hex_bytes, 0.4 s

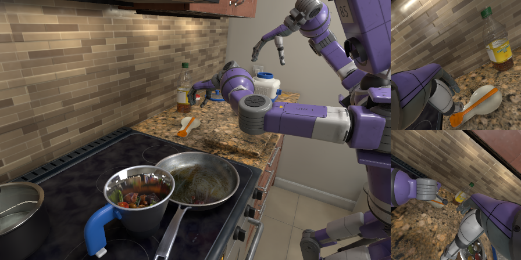R 297 132 962, 0 100 0, -82 0 57, 96, tips 15 -12 123, 21 106 124, 4 106 125, -13 107 122. L 26 334 995, -20 96 18, 89 26 -37, 23, tips 15 -28 124, 21 -65 126, 4 -65 125, -13 -66 122. Camera 1389, 2 43 90, 100 -4 0

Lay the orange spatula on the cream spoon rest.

8008008008008008000008008008008008008008008008008008008007F680C7CA800800800C1D800800800800800800800800800800800800
